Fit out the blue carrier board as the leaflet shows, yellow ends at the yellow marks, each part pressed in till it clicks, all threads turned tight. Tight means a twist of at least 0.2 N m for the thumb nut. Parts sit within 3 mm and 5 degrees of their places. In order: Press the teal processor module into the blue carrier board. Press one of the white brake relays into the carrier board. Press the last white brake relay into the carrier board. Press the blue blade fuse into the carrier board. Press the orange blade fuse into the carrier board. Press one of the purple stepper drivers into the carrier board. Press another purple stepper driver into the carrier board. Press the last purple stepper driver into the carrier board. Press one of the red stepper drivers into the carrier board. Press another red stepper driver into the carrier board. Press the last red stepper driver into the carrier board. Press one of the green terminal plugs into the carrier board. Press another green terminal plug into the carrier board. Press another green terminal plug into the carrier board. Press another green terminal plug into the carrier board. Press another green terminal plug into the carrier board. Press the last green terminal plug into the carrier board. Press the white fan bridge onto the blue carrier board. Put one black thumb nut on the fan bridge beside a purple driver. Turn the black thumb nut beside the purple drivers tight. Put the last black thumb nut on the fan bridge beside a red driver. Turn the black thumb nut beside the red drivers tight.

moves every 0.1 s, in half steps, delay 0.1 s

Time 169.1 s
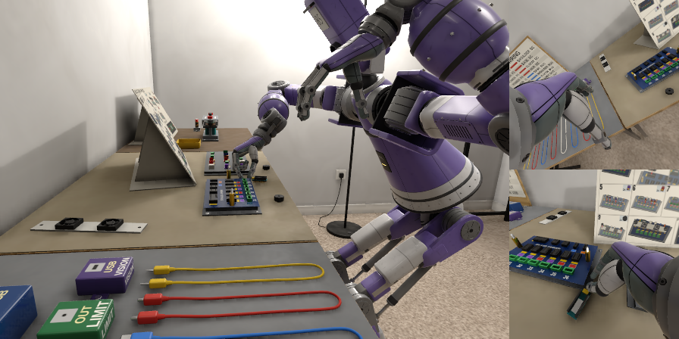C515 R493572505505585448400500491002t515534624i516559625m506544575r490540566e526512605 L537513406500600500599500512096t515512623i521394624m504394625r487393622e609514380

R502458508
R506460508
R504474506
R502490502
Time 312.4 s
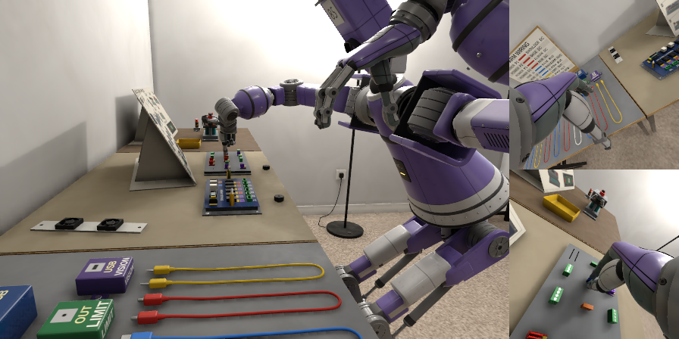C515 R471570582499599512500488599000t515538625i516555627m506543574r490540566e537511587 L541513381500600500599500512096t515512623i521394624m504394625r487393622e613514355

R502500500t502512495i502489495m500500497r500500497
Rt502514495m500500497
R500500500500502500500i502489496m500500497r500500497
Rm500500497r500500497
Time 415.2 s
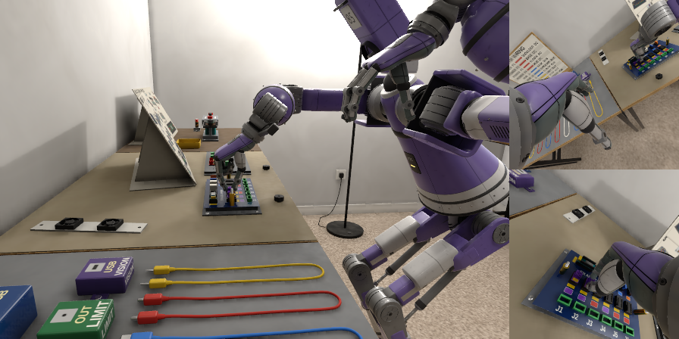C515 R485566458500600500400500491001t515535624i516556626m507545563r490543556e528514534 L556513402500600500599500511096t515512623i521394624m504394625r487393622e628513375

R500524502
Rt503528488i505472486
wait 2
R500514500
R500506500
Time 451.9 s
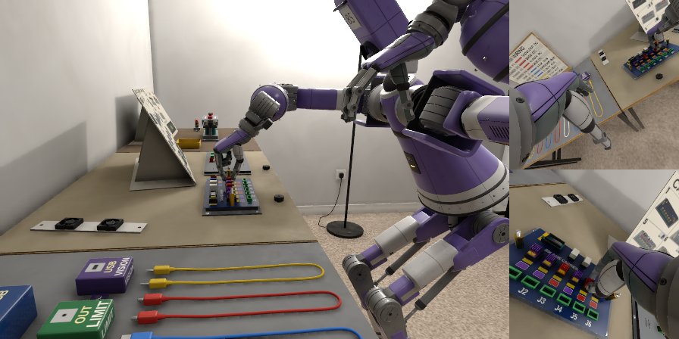C515 R482566481500600500401500488004t515532624i517557626m507545563r490543556e527514557 L556513402500600500599500511096t515512623i521394624m504394625r487393622e628514375

Rt500498500i500502500
Rt500492500i499509500m500498503r500498504
Ri498509500m500498504r500499505
Rt500496500m500499508r500499505
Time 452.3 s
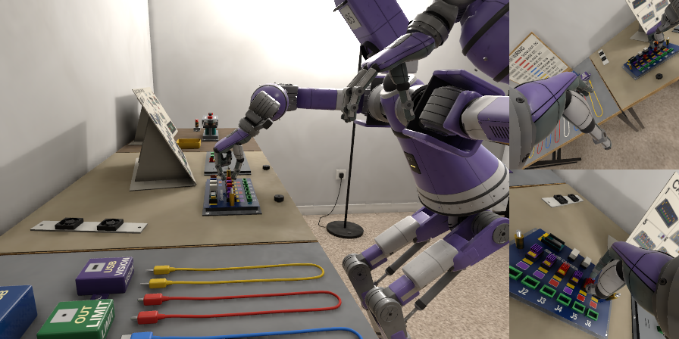C515 R482566481500600500401500488008t515529624i517561626m507545564r490543557e527514557 L556513402500600500599500511096t515512623i521394624m504394625r487393622e628514375

Rr500499505
R500498500m499500505r500499505
R500486500r500499504
R498472502m500500502
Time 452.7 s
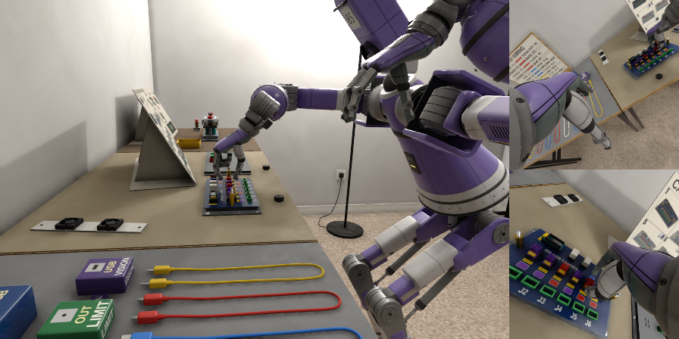C515 R482566481500600500401500488015t515525624i515568626m507543571r490541564e527514557 L556513402500600500599500511096t515512623i521394624m504394625r487393622e628514375

R495458518m500501502
R488450540
R479458569
R472474593
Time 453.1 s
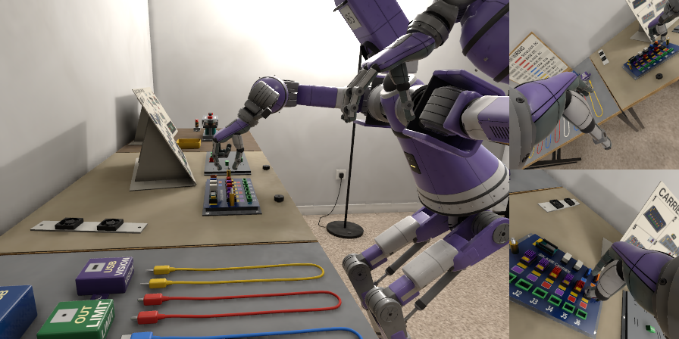C515 R480556487500600500401500488015t515525624i515568626m506544574r490541566e529509564 L556513402500600500599500511096t515512623i521394624m504394625r487393622e628514375

R472488603
R469496607
R470500605
R470500605
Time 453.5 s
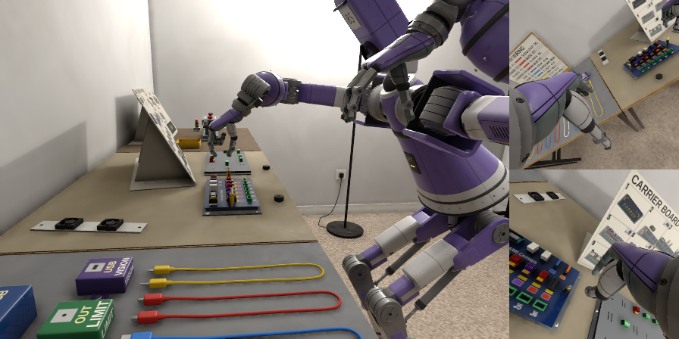C515 R474554506500600500401500488016t515525624i515568626m506544574r490541566e533509577 L556513402500600500599500511096t515512623i521394624m504394625r487393622e628514375

R470500605
R472502603e536498558
R470502605e534502551
R470500605e530506543
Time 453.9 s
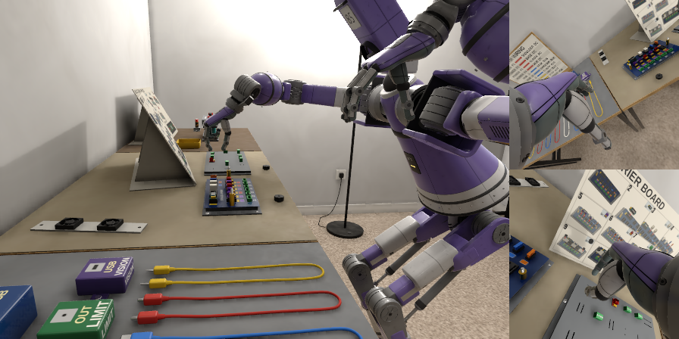C515 R468554529500600500401500488016t515525624i515568626m506544574r490541566e540510591 L556513402500600500599500511096t515512623i521394624m504394625r487393622e629513375

R472510599500500500500e530510539
R472516593
R481534569
R486540543
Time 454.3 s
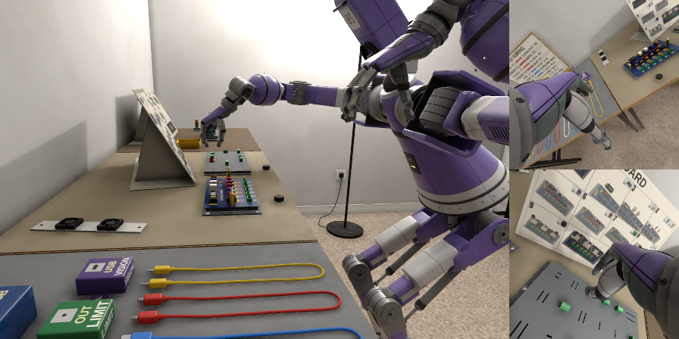C515 R462556550500600500401500488016t515525624i515568626m506544574r490541566e546512599 L556513402500600500599500511096t515512623i521394624m504394625r487393622e628514375

R493536520
R498526508
R500512500
hold
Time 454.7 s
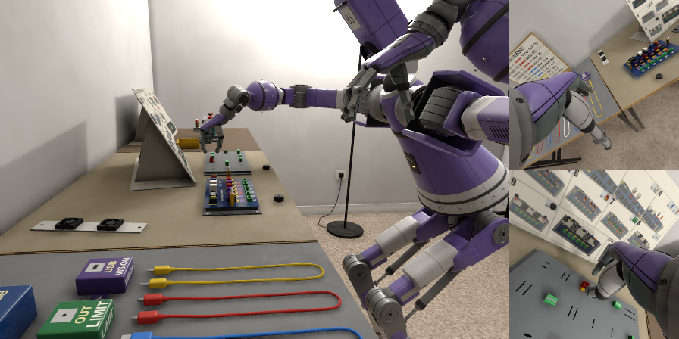C515 R460563556500600500401500488016t515525624i515568626m506544574r490541566e547515601 L556513402500600500599500511096t515512623i521394624m504394625r487393622e628514375

hold
hold
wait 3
R500506500
R500514502500502500500
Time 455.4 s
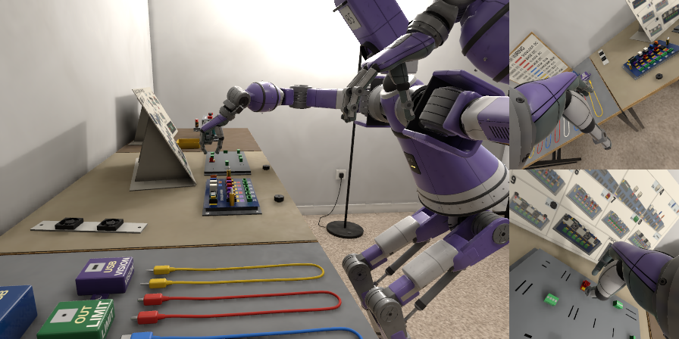C515 R460564556500600500401500488016t515525624i515568626m506544574r490541566e547515601 L556513402500600500599500511096t515512623i521394624m504394625r487393622e628514375

R500520502
R500520500
R500516500
R500512500t500502501i500496500
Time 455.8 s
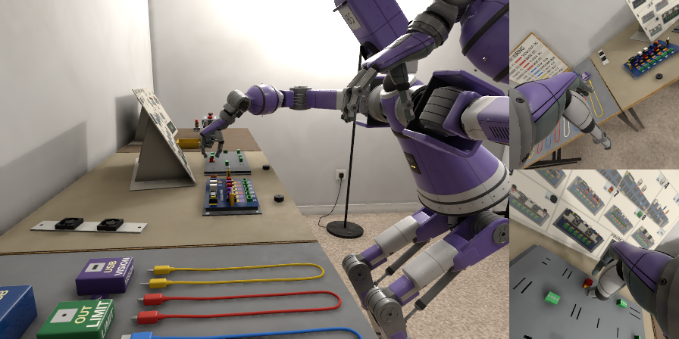C515 R460568556500600500401500489016t515525624i515568626m506544574r490541566e547517601 L556513402500600500599500511096t515512623i521394624m504394625r487393622e628514375

R500508500t500504500i500494500
R500506500t500504500
Rt500506500i500494500
R500502500i501494500
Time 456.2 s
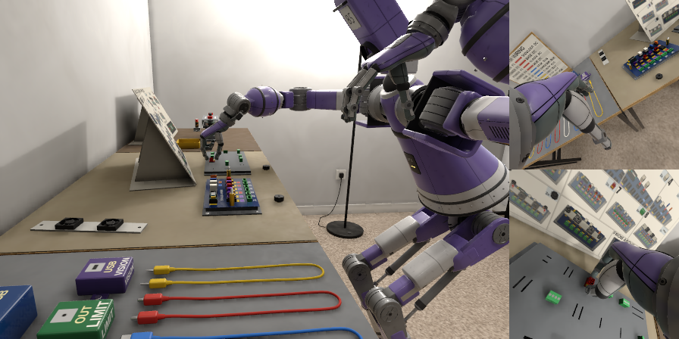C515 R460569556500600500401500489009t515529624i515563626m506544574r490541566e547517601 L556513402500600500599500511096t515512623i521394624m504394625r487393622e628514375

Rt500504500i501494500
Rt500505500i501493500
Rt500505500i500499500
Rt500505500i500499499
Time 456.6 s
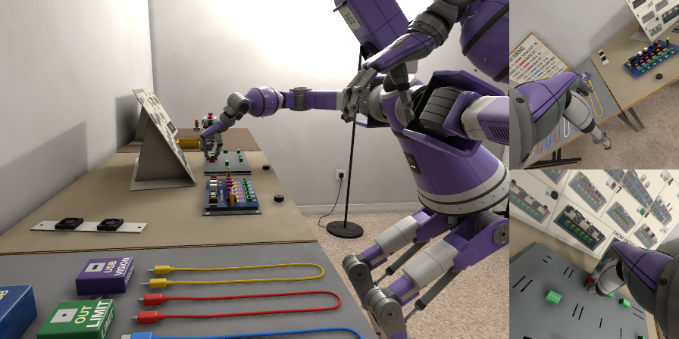C515 R460569556500600500401500489003t515533625i516559627m506544574r490541566e547517601 L556513402500600500599500511096t515512623i521394624m504394625r487393622e628514375

Rt500504499i501492498
Rt501507497i502487496m500500498r500500498
R500500500t501511496i503483495m500500497r500500497
R500488500t501512496m500500497
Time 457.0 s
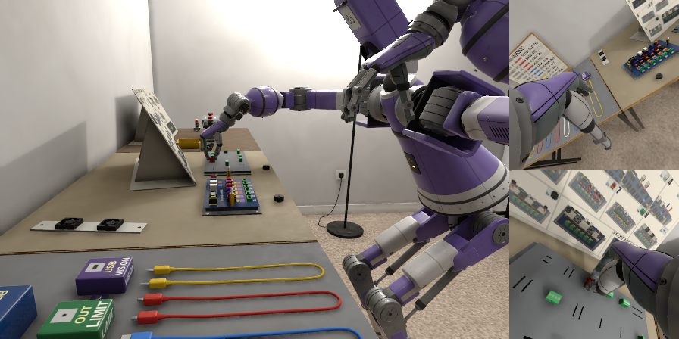C515 R460569556500600500401500489002t515534625i516557626m506544572r490541564e547517601 L556513402500600500599500511096t515512623i521394624m504394625r487393622e628514375

R500472498m500500497r500500497
R504444490i501486495m500500497r500500497
R509426478m500500497
R514426453m500500497r500500497
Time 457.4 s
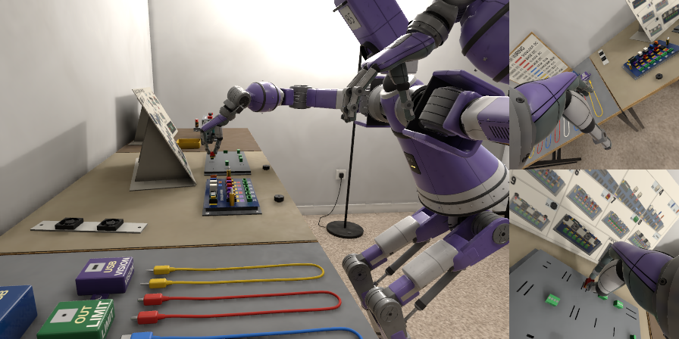C515 R461561555500600500401500489001t515534625i516556626m506544569r490541561e547515601 L556513402500600500599500511096t515512623i521394624m504394625r487393622e628514375

R521444429e485470479
R528468411m500500497r500501497e477478471
R532486401e473486465
R532498395e470490457
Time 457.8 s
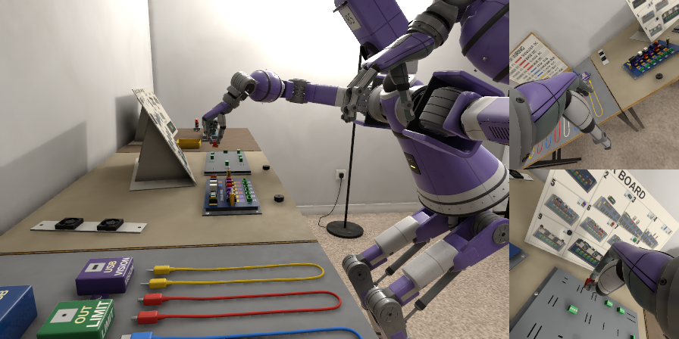C515 R466551539500600500401500489002t515534625i516556626m506544566r490541558e544510597 L556513402500600500599500511096t515512623i521394624m504394625r487393622e628514375

R530496395t502513496m500500497r500501499
R532502395
R532502397
R532500395
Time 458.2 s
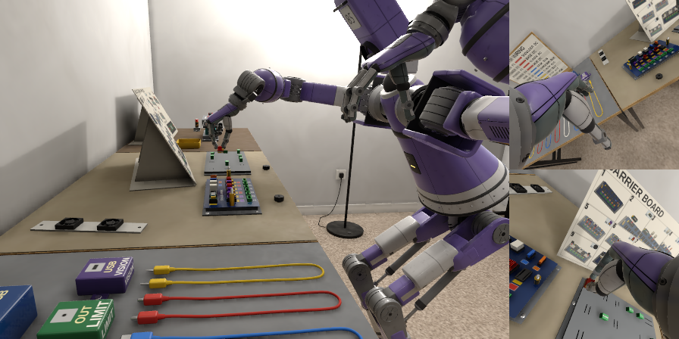C515 R472551517500600500401500489002t515534625i516556626m506544563r490542556e537508586 L556513402500600500599500511096t515512623i521394624m504394625r487393622e628514375

R532504397
R532516403498498500500
R528530413
R519544439
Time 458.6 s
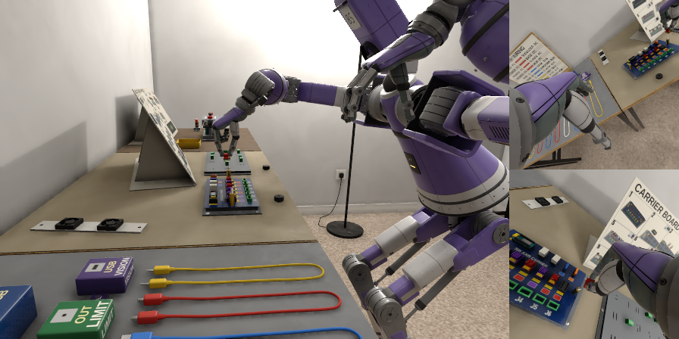C515 R479553496500600500401500489002t515534625i516556626m506544563r490542556e531507572 L556513402500600500599500511096t515512623i521394624m504394625r487393622e628514375

R509550466
R505540486
R502526496
hold
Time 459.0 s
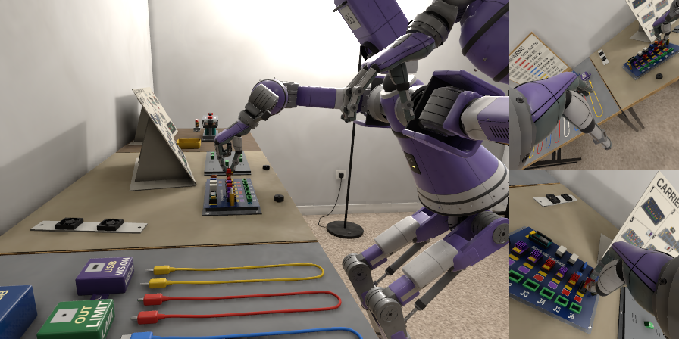C515 R481562489500600500401500489002t515534625i516556626m506544563r490542556e529512565 L556513402500600500599500511096t515512623i521394624m504394625r487393622e628514375

R500504502
hold
hold
R500500500
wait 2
R498502500500504500500
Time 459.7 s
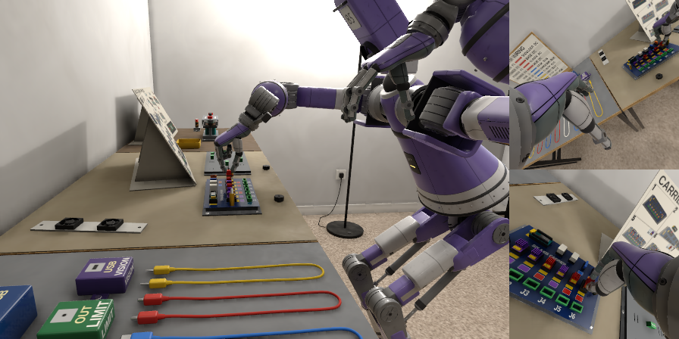C515 R481563489500600499401500488002t515534625i516556626m506544563r490542556e529513565 L556513402500600500599500511096t515512623i521394624m504394625r487393622e628514375

R498506500500506500500
R498508500
R500506500
R500504500
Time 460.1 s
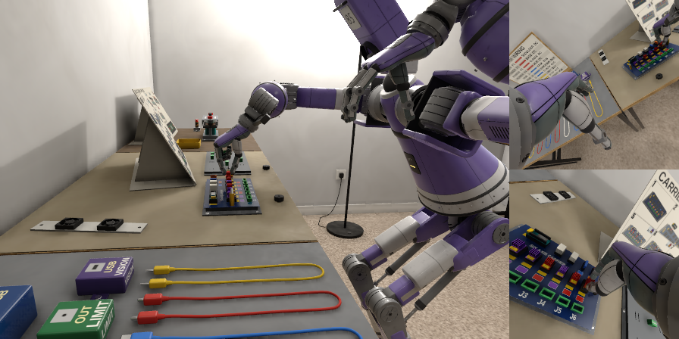C515 R481564489500600500400500491002t515534625i516556626m506544563r490542556e528513564 L556513402500600500599500511096t515512623i521394624m504394625r487393622e628514375

R500504500
R500504500
R500504500
hold
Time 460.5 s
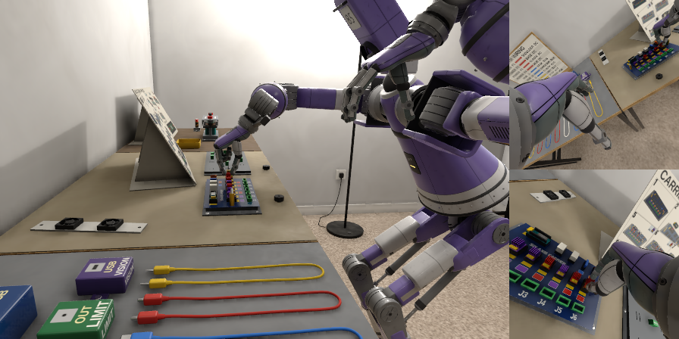C515 R481565489500600500400500491002t515534625i516556626m506544563r490542556e528513564 L556513402500600500599500511096t515512623i521394624m504394625r487393622e628514375

hold
R500500500
hold
Rt503516494i503484494m500501500r500501500
R500504500t504525490i505476489m500500501
R500506500t504529487i506472486
R500510500t504529487i506471485
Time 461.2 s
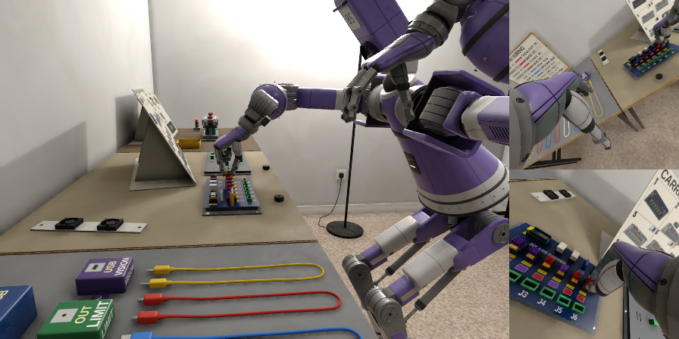C515 R481565489500600499400500491001t515534624i516556626m506545563r490543556e528514564 L556513402500600500599500511096t515512623i521394624m504394625r487393622e628514375

R500512500i506471486m500501499
R500514500r500500499
R500520502
R500522502
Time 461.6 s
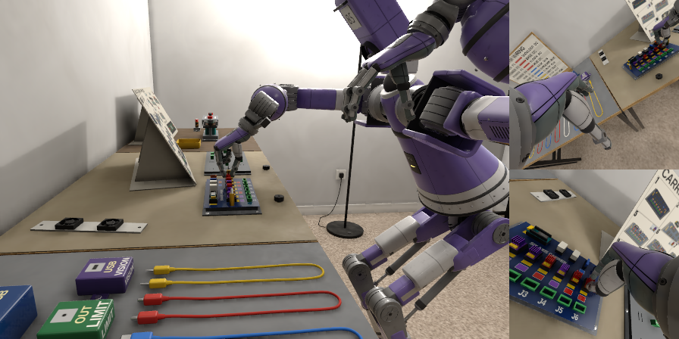C515 R481566489500600499400499491001t515535624i516556626m506545563r490543556e528514564 L556513402500600500599500511096t515512623i521394624m504394625r487393622e628514375

R500524502
hold
Rt503528488i506470485
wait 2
R500514500
R500508500
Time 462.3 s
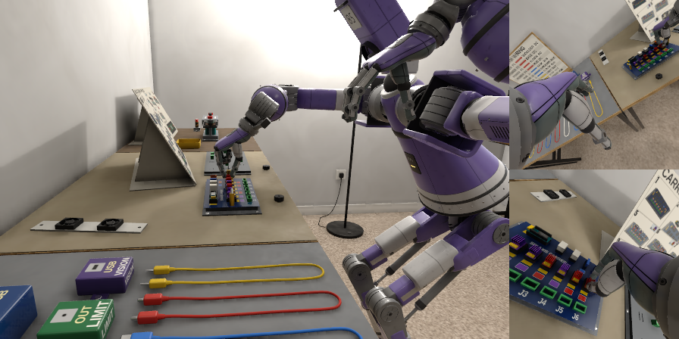C515 R481566489499600499400499491001t515534624i516556626m506545563r490543555e528515564 L557513402500600500599500511096t515512623i521394624m504394625r487393622e628514375

R500500500
R500496500
R500494500
hold
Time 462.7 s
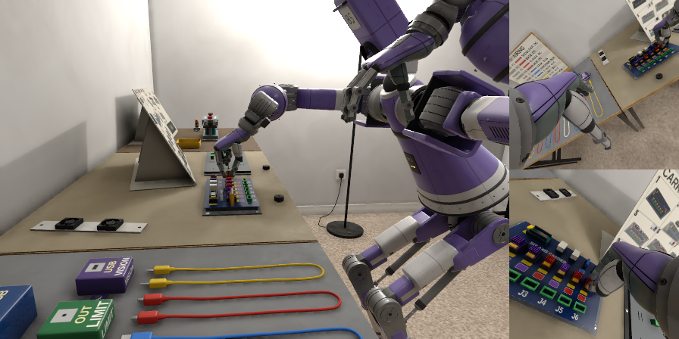C515 R481566489500600500400500491001t515534624i516556626m506545563r490543555e528514564 L556513402500600500599500511096t515512623i521394624m504394625r487393622e628514375

hold
R500498500t502515495i503484494
Rt500501500i500499500
Rt500499500i500501500
Rt500499500i499501500
Rt500498499i500502499
Rt500498499i500502499
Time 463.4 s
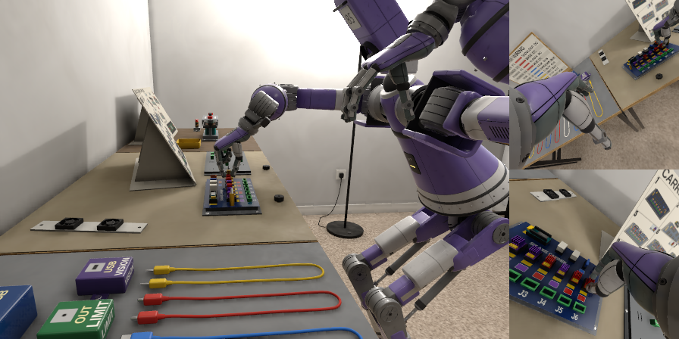C515 R481566489500600499400500491005t515532625i516558627m506545563r490543555e528514564 L556513402500600500599500511096t515512623i521394624m504394625r487393622e628514375

Rt500492500i499510499m500498503r500498504
Ri499510499m500499503r500497506
Rt500496501i499508500m500500506r500497507
Rm500500504r500499506
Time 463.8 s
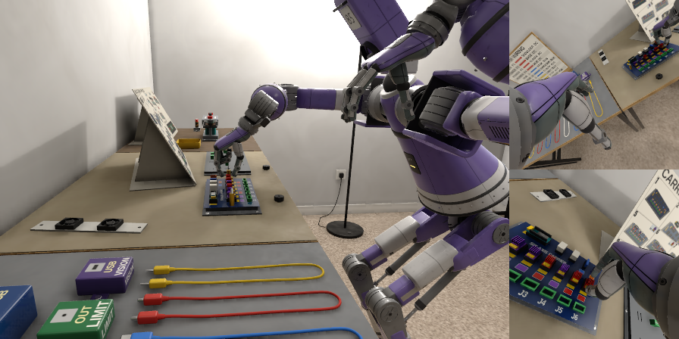C515 R481566489500600499400500491014t515526624i515565625m506544565r490541559e528514564 L556513402500600500599500511096t515512623i521394624m504394625r487393622e628514375

R500498500t500501500m500498505r500500505
R500486500i500499500m500498504
R500472500m500499504
R500456500
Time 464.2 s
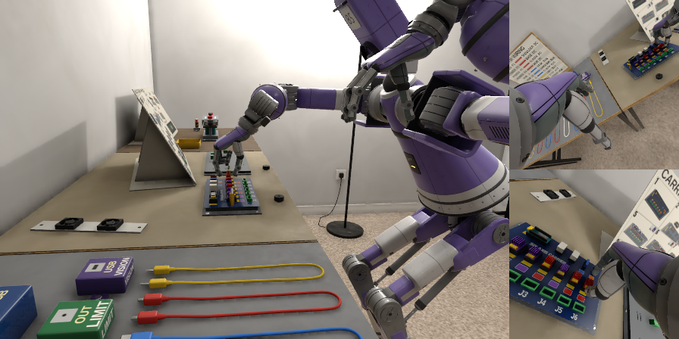C515 R481565489500600499400500491015t515526624i515569626m507543570r490540565e528514564 L556513402500600500599500511096t515512623i521394624m504394625r487393622e628514375

R500446500
R500454500m500501502e502468498
R500472500
R500486500
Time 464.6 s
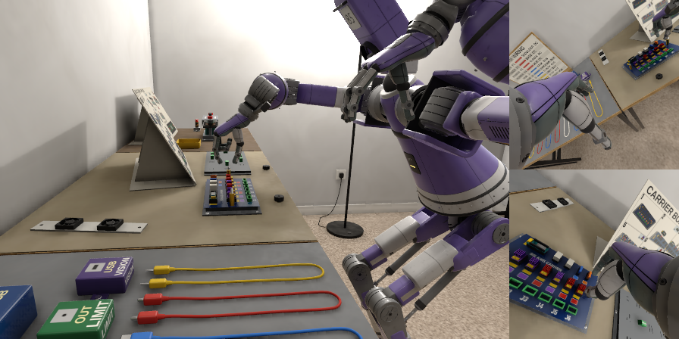C515 R481555489500600499400500491015t515526624i515568625m507543573r490540566e529508564 L556513402500600500599500511096t515512623i521394624m504394625r487393622e628514375

hold
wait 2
Rt500496501i500505501m499500504
Rt500485502i501516502m499505523
Rt500472501i504528501m498528544
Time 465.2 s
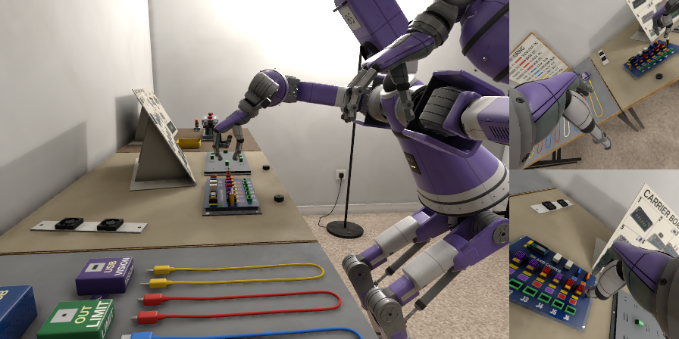C515 R481553489500600499400500491016t515525625i515569626m506543575r490540566e529507564 L556513402500600500599500511096t515512623i521394624m504394625r487393622e628514375

Rt500468498i508531498m497551545
Rt500475497i506522497m500553528
Ri505511497m503535508
Rm503519501
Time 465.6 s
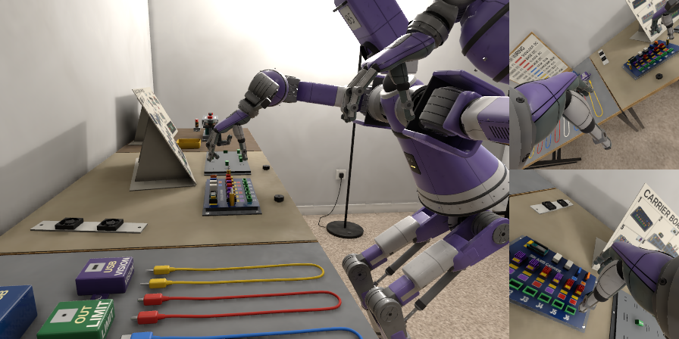C515 R481553489500600499400500491087t515493624i522602625m504587625r490540566e529507564 L556513402500600500599500511096t515512623i521394624m504394625r487393622e628514375

hold
R500500502t500502501i501498500m500496500
R499500512t500508501i500493500m500489499
R497500526t500511502i500490500
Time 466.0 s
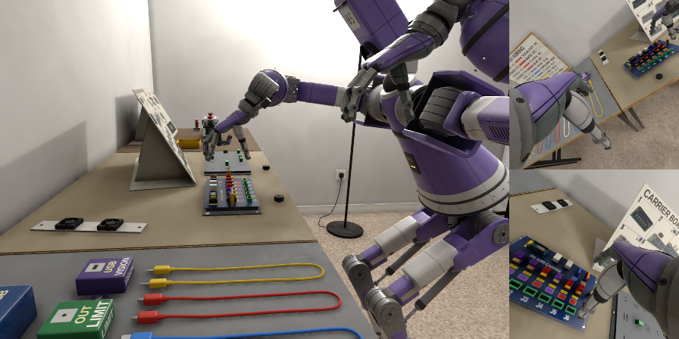C515 R481553489500600499400500491096t515488623i523602626m506604626r490540566e529507564 L556513402500600500599500511096t515512623i521394624m504394625r487393622e628514375

R496500552t500514501m500489500
R495500574i500492499m500488500
R492500594502498500500i500490500m500488501
R490500602t500503498i500489500m500488500
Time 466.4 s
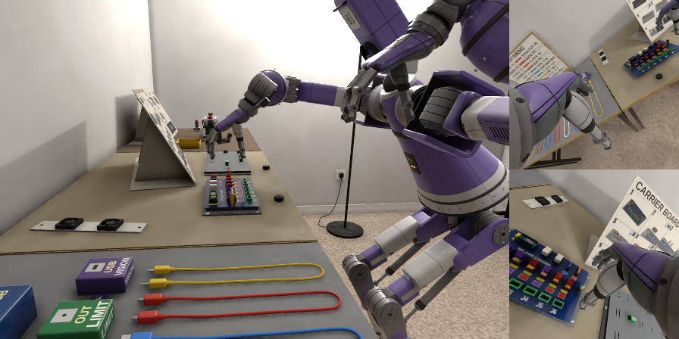C515 R480553499500600499400500491071t515503626i523591626m506589625r490540566e531507573 L556513402500600500599500511096t515512623i521394624m504394625r487393622e628514375

R490500602500498500500t500508499i500488500m500488500
R492500604t500511500i500489500m500495500
R492502606t500512500i500495500m500495500
R490506604500498498500t500507500m500499500
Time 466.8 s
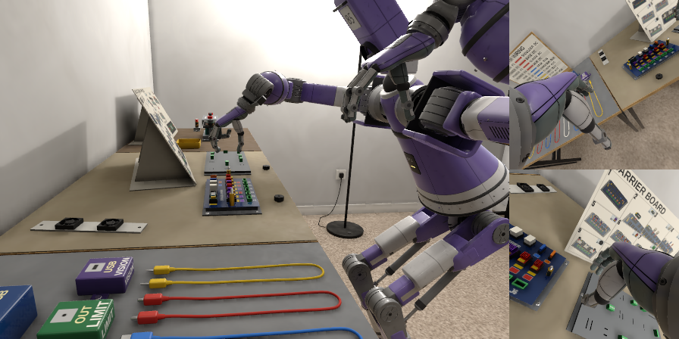C515 R478553524499600500401499489048t515512624i523575626m506575625r490540566e542510594 L556513402500600500599500511096t515512623i521394624m504394625r487393622e628514375

R492518592t501506499i500496499m500494499r500500499
R493530582t501500500i500497500m500499500r500500501
R496540558t500501500i500499500r500500501e529514531
R497544534t500511499i500496500m500496499r500500499e517508517
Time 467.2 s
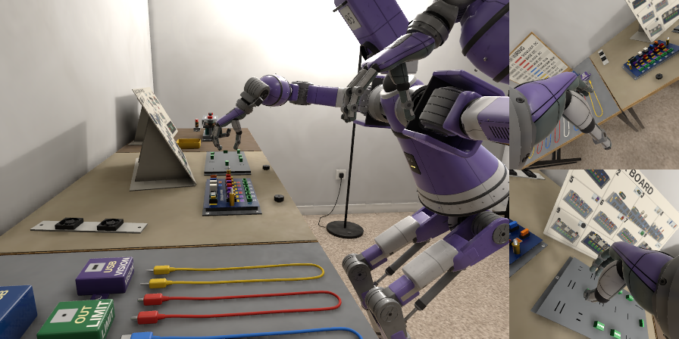C515 R476557541500600500401500488038t515519624i523572625m506571625r490540566e549512602 L556513402500600500599500511096t515512623i521394624m504394625r487393622e628514375

R497536514t500502500i501500500m500501500r500500499e506512506
R500524504t500504500i500497500m500498500e502508502
R502516500502500500500t500497501i500502500m500503501r500500501
hold
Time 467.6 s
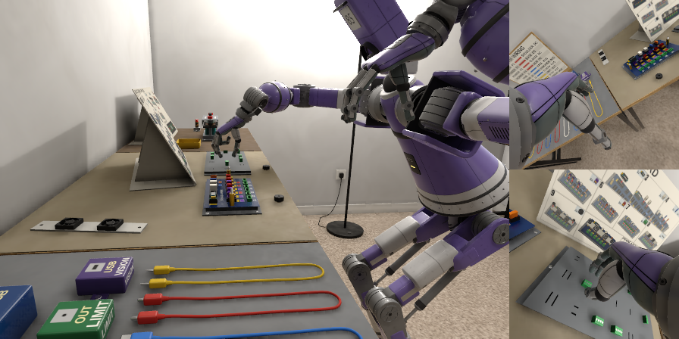C515 R476564545500600500401500488033t515523624i524571625m506571625r490540565e551514605 L556513402500600500599500511096t515512623i521394624m504394625r487393622e628514375

hold
hold
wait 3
R498506500t500506500i500495500m500495500
R498514502
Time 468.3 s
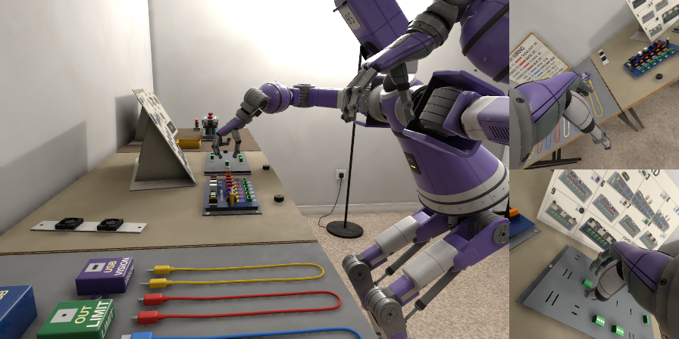C515 R476565545500600501401500488036t515521625i523572625m506572626r490540566e551514605 L556513402500600500599500511096t515512623i521394624m504394625r487393622e628514375

R498520502i500495500m500495500
R498520500498500500500t500504499i500499500m500498499
R500518500t500508498i500497499m500496498r500500498
R500514500t500502500i500498500m500497500r500499500
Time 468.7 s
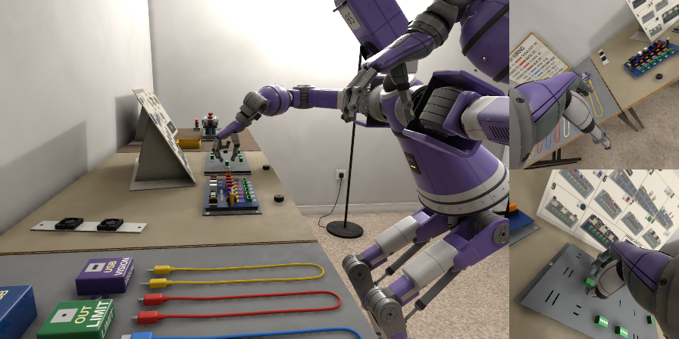C515 R476568545500600500401500488025t515527625i523567625m506567625r490540566e551516604 L556513402500600500599500511096t515512623i521394624m504394625r487393622e628514375

R500508500t500502500i500496500m500496500r500500501
Rt500501501m500497501r500500501
R500502500t500503500i500496500m500496500
R500502500t500503500i500496500m500496500
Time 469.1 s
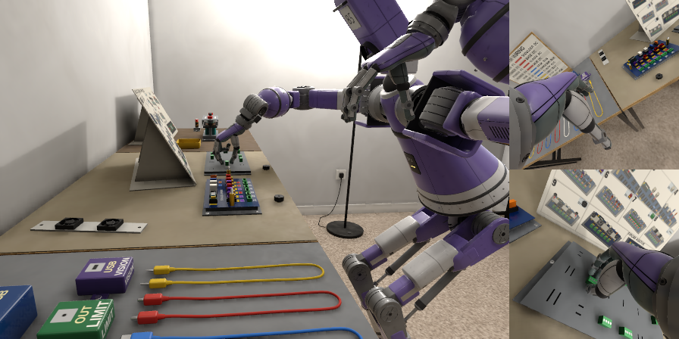C515 R476570545500600500401500488017t515531624i523564625m506563625r490540566e551517604 L556513402500600500599500511096t515512623i521394624m504394625r487393622e628514375

R500502500t500504500i500496500m500495500
Ri500496500m500496500
Rt500501500i500495500m500495500
Ri500499500m500499500
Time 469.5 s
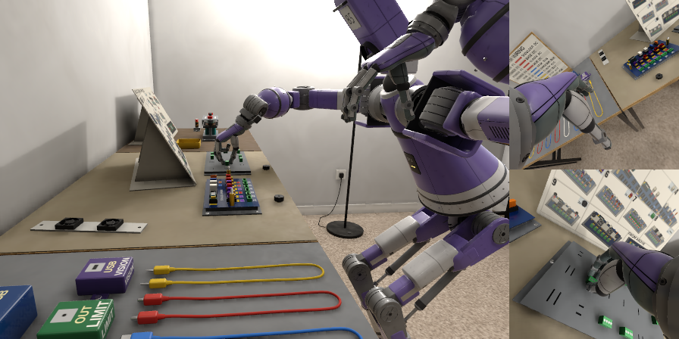C515 R476570545500600500401500488010t515534624i524560625m506558625r490540566e551517604 L556513402500600500599500511096t515512623i521394624m504394625r487393622e628514375

R500500500t500506498i500498499m500498498r500500499
R500488500t501511496i499497498m500496497r500500497
R502470498t501512496i499496498m500495497
R502442490r500500497
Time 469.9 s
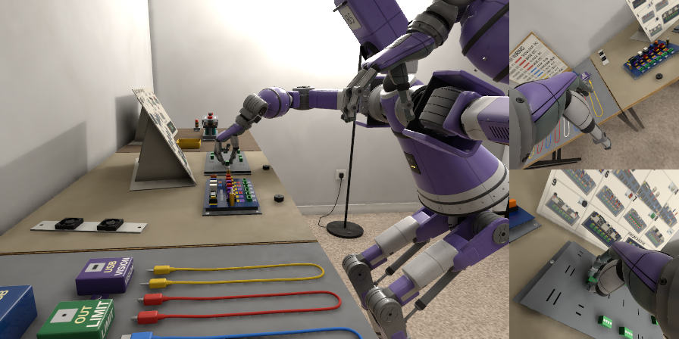C515 R476570545500600500401500488008t515535624i524559625m506558625r490540565e551516604 L556513402500600500599500511096t515512623i521394624m504394625r487393622e628514375

R505424476i499495498r500500497
R512428450
R517442423r500500497
R522468405e460474452
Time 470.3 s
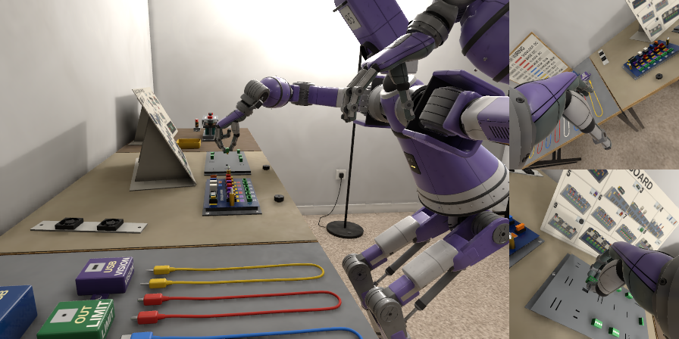C515 R477556540500600500401500488008t516536624i523559625m507558625r490540561e549512602 L556513402500600500599500511096t515512623i521394624m504394625r487393622e628514375

R524486397r500501497
R527496391
R525500391
R525502393r500501498
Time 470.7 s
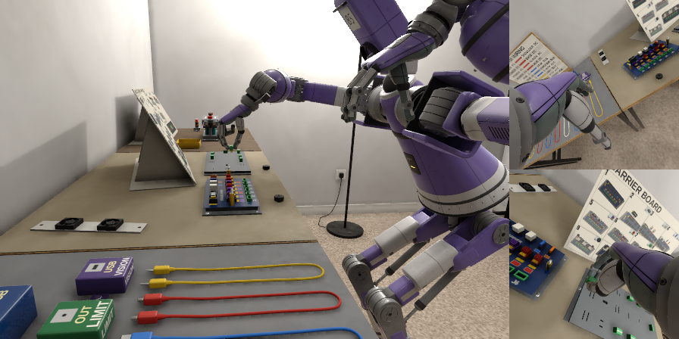C515 R483551516500600500401500488007t516536624i523559625m507558625r490541558e537507586 L556513402500600500599500511096t515512623i521394624m504394625r487393622e628514375

R525502391
R525500393
R524500395r500501499
R527500391
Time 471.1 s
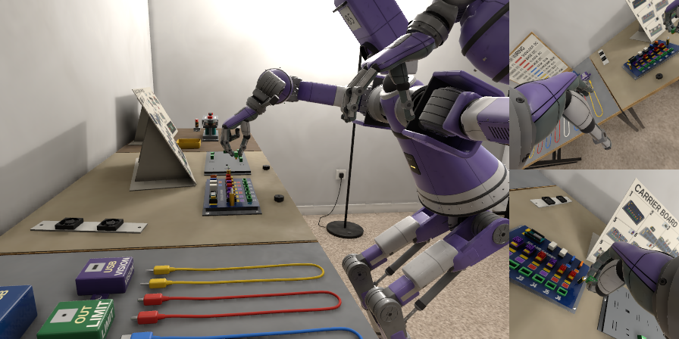C515 R487552495500600500401500488008t516536624i523559625m507558625r490542556e531506572 L556513402500600500599500511096t515512623i521394624m504394625r487393622e628514375

R527500391
R527500393
R525504393
R524516399
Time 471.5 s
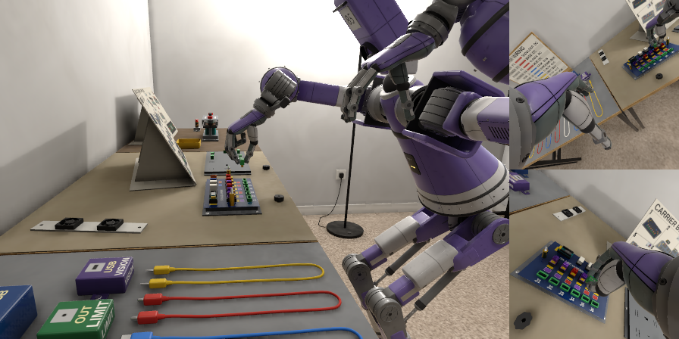C515 R493552472500600500401500488007t516536624i523559625m507558625r490543556e527506551 L556513402500600500599500511096t515512623i521394624m504394625r487393622e628514375

R522530411
R515542437
R508550462
R503542486
